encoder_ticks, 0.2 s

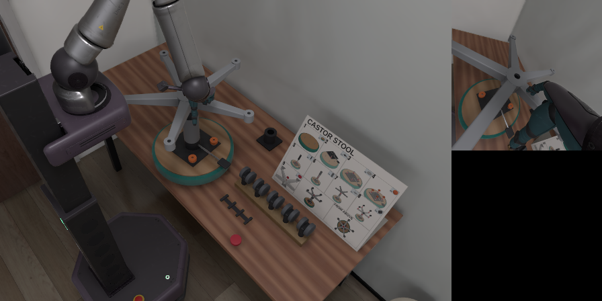R joints 20 42 -22 126 -94 -52 23, 370 -102 384, -1 4 -100, 74 67 2, 96, tips 15 -12 123, 24 106 124, 7 107 125, -10 40 66, -22 39 59. Torso joints 923. Base. Camera -189 -859 1307, 43 47 -77, 75 -67 1
2275,2527,1800,3485,982,1455,2314,96,15,-12,123,24,106,124,7,107,125,-10,40,66,-22,39,59,923,0,0,2048

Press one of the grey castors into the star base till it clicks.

2369,2627,1795,3454,1116,1449,2256,96,16,-12,123,24,105,124,7,106,126,-10,40,66,-22,39,59,923,0,0,2048
